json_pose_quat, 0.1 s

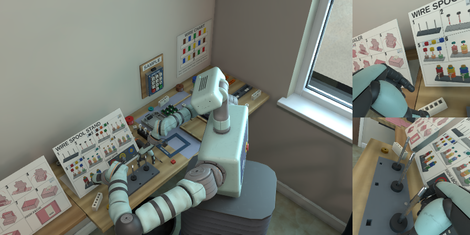R 402 -77 48, -15 27 -95, 87 49 0, 41, tips 12 3 105, 13 75 105, 5 36 62. L 509 181 176, 5 -30 -95, -99 -17 0, 24, tips 12 -14 105, 13 -65 106, 5 -36 62. Base. Camera -47 1045 1441, 19 -72 -67, -97 -25 0
{"right": {"position": [0.402, -0.077, 0.048], "rotation": [0.135, -0.498, -0.853, -0.079], "gripper": 0.041, "thumb": [0.012, 0.003, 0.105], "index": [0.013, 0.075, 0.105], "middle": [0.005, 0.036, 0.062]}, "left": {"position": [0.509, 0.181, 0.176], "rotation": [0.099, 0.756, -0.636, 0.120], "gripper": 0.024, "thumb": [0.012, -0.014, 0.105], "index": [0.013, -0.065, 0.106], "middle": [0.005, -0.036, 0.062]}, "base": [0.000, 0.000, 0.000]}

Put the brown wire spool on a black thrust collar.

{"right": {"position": [0.398, -0.099, 0.075], "rotation": [0.131, -0.528, -0.835, -0.083], "gripper": 0.043, "thumb": [0.013, 0.001, 0.105], "index": [0.013, 0.077, 0.105]}}
